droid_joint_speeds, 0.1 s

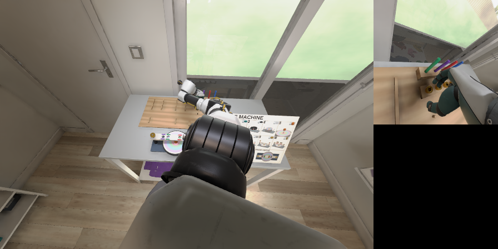R joints 0 55 55 21 -71 97, 233 -767 880, 0 1 -100, -39 -92 -1, 46, tips 15 16 124, 24 78 126, 6 77 125, -10 40 66, -22 39 60. Torso joints 455. Base. Head -67 53. Camera 19 -76 1549, 23 -55 -80, -92 -39 0

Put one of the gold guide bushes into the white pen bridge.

[0.20, -0.12, -0.37, -0.18, 0.25, -0.20, 0.52, 0.000, 0.000, 0.000, 0.000, 0.000, 0.000, 0.000, 0.000, 0.000, 0.000, 0.000, 0.000, 0.000, 0.000, 0.000, 0.000, 0.000, 0.000, 0.00, 0.00, 0.00]
